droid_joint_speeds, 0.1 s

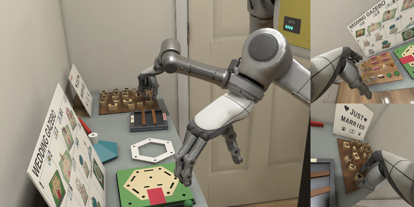R joints -12 12 23 119 -7 -84 40, 353 -576 45, 0 0 -100, 48 -88 0, 17, tips 15 27 134, 17 73 136, 7 47 80, -11 43 71. L joints 30 44 -39 134 25 -99 62, 552 200 218, 0 0 -100, -100 0 0, 104, tips 9 10 133, 25 -112 135, 6 -113 135, -11 -113 131. Torso joints 811. Base. Camera 866 688 596, -36 -84 -39, -91 41 -5

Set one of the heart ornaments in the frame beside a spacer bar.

[-0.01, -0.03, -0.02, -0.07, -0.03, 0.09, 0.02, 0.89, 0.007, 0.035, 0.000, 0.001, -0.031, 0.000, 0.000, 0.000, 0.000, 0.000, 0.000, 0.000, 0.00, 0.00, 0.00, 0.00, 0.00, 0.00, 0.00, 0.00, 0.000, 0.000, 0.000, 0.000, 0.000, 0.000, 0.000, 0.000, 0.000, 0.000, 0.000, 0.000, 0.000, 0.000, 0.000, 0.00]
